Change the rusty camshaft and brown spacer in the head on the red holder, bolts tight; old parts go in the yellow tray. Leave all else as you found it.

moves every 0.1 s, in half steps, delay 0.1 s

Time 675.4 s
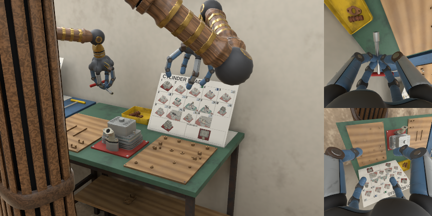C521 R525611620469595509488487598124t500428679i571500678m500572678r429500679e551570512 L420662746504599515490515402004t500511675i513497676m502487676r488503676e335566676

L463556565478446502500e582526527
L475566552484460502500
L487572538492476502500
L496572524498488500500
L502560514
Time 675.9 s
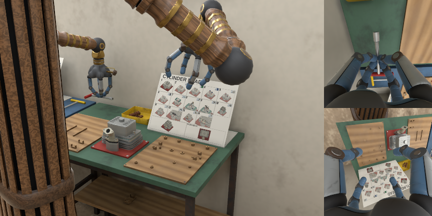C521 R525611620469595509488487598124t500428679i571500678m500572678r429500679e551570512 L414682759501600498525498403004t500511675i513497676m502487676r488503676e356572681

L502540508
L502520502
L502504500
L500498500
L500496500502500502500
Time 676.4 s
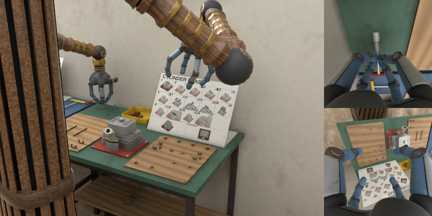C521 R525611619469595509488487598124t500428679i571500678m500572678r429500679e551570512 L415688760501600500524499403004t500511675i513497676m502487676r488503676e361573682

hold
hold
hold
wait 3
L500494498
hold
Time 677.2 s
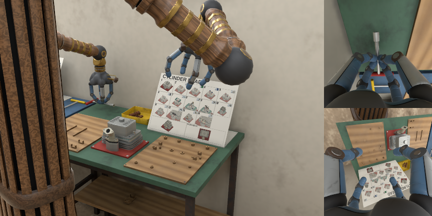C521 R525611620469595509488487598124t500428679i571500678m500572678r429500679e551570512 L415688761500600500525500403004t500511675i513497676m502487676r488503676e361573682

hold
hold
L500514498502502502500e518498508
L500532498504504504500e528502508
L500536496506504506500e534506503
L500532496506502506500e532506502
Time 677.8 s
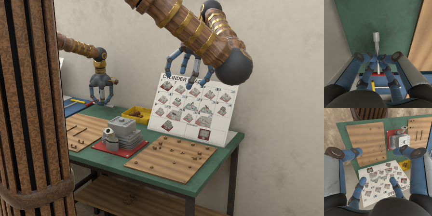C521 R525611619469595509488487598124t500428679i571500678m500572678r429500679e551570512 L415693761498600502523502403004t500511675i513497676m502487676r488503676e365574682

L500524496
L500514496
L498504496
hold
hold
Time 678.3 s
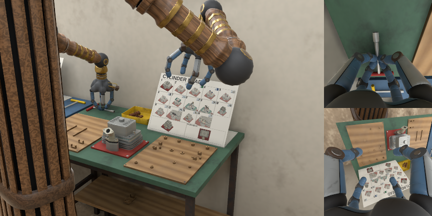C521 R525611619469595509488487598124t500428679i571500678m500572678r429500679e551570512 L414698761497600504522504403004t500511675i513496676m502487676r488503676e367575682

L500500496
Lt500481487m498531476r530497476
Lt500489492i479503484m498521484r521497484
Lt500505500i499504497m498501497r500497497
Lt500517503i514503502m498486502r485497502
Lt500518505i516503504m498484504r482496504
Lt500517505i515503505m499486504r483497505
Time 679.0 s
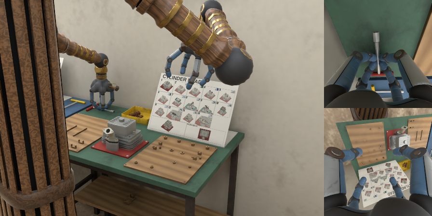C521 R525611620469595509488487598124t500428679i571500678m500572678r429500679e551570512 L414699761496600504522504403027t500525677i522499677m501478677r477500677e368575682

Lt500505501i508501502r493499502
Lt500504501i503500500
L500496496i501500500r501501500
L500478494t500502501
L498454494t500501501
